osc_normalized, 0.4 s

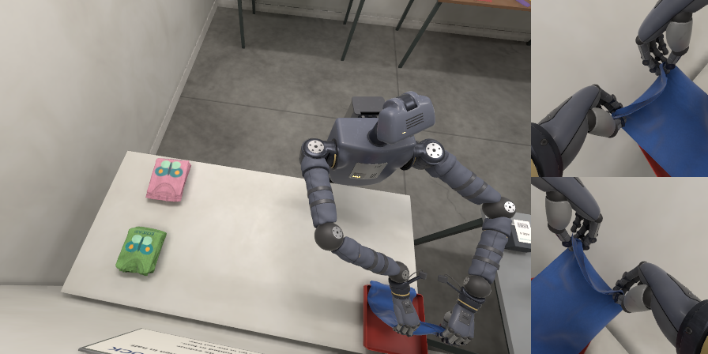R 685 98 235, 48 1 -87, 86 20 48, 0, tips 15 44 123, 21 57 125, 4 57 125, -13 53 122, -27 55 110. L 710 234 234, 45 -18 -87, -73 48 -48, 0, tips 16 -43 122, 21 -57 125, 4 -58 124, -12 -55 122, -28 -56 109. Base. Camera 559 -423 1298, -42 1 -91, 0 100 1

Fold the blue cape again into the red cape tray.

[0.068, -0.014, -0.128, -0.003, -0.014, -0.002, 1.00, 0.000, 0.000, 0.000, 0.000, 0.000, 0.000, 0.000, 0.000, 0.000, 0.000, 0.000, 0.000, 0.000, 0.000, 0.000, 0.063, -0.013, -0.121, -0.002, -0.017, -0.001, 1.00, 0.000, 0.000, 0.000, 0.000, 0.000, 0.000, 0.000, 0.000, 0.000, 0.000, 0.000, 0.000, 0.000, 0.000, 0.000, 0.000, 0.000, 0.000]
